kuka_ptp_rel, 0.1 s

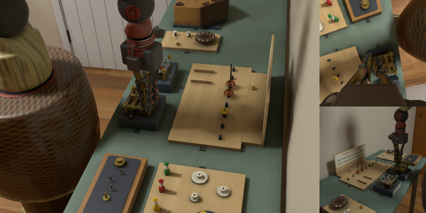R joints 7 -6 40 123 0 23 109, 366 -38 75, 0 0 -100, -91 42 0, 9. Torso joints 211. Camera 499 -850 744, -10 76 -64, 100 6 -8

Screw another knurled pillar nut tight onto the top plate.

PTP_REL {A1 0.12, A2 0.08, A3 0.00, A4 -0.12, A5 -0.03, A6 -0.01, A7 11.34}
GRIP(6.8)
